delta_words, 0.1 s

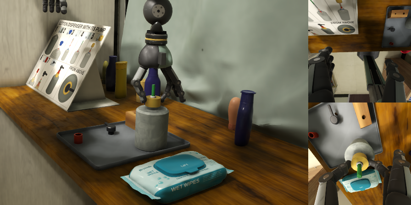R 10 237 929, 0 100 1, 93 0 36, 37, tips 0 -28 145, 23 87 141, 0 27 146, -23 80 144. L -325 15 1197, 0 100 0, 51 0 -86, 126, tips 0 76 145, 23 -74 147, 0 -74 147, -23 -74 147. Base. Camera 389, 1 26 96, 100 -5 0

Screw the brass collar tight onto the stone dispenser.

R right 1 up 1 near 2 tipaway 0 open 1t500499500i500501500m500501500r500500500 L right 0 tipaway 0 B500500500
